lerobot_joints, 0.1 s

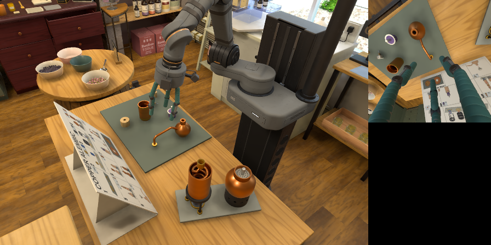R joints 63 -81 12 109 -27 62 -9, 471 -76 1035, 15 -10 -98, -26 96 -14, 74. Torso joints 766. Base. Camera 827 571 1641, -43 -61 -67, -83 56 1
{"j1.pos": 63.2, "j2.pos": -80.8, "j3.pos": 11.9, "j4.pos": 109.4, "j5.pos": -26.7, "j6.pos": 61.5, "j7.pos": -9.1, "grip.pos": 58, "t1.pos": 765.7, "forward.pos": 0.0, "left.pos": 0.0, "turn_left.pos": 0.0}

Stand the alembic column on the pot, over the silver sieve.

{"j1.pos": 69.1, "j2.pos": -79.4, "j3.pos": 11.0, "j4.pos": 114.4, "j5.pos": -26.0, "j6.pos": 54.1, "j7.pos": -6.8, "grip.pos": 58, "t1.pos": 765.7, "forward.pos": 0.0, "left.pos": 0.1, "turn_left.pos": 0.0}
